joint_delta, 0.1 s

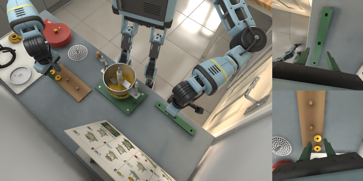R joints 94 45 -105 87 -94 70 -40, 500 -291 67, 0 0 -100, 99 -12 0, 39. L joints 77 47 -81 86 74 -80 107, 493 309 52, -1 1 -100, 92 -39 -1, 53. Torso joints 502. Base. Camera 832 217 884, -42 -11 -90, -32 95 3

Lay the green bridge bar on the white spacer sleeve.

R500499500500500500501500 L496496499493497505497500
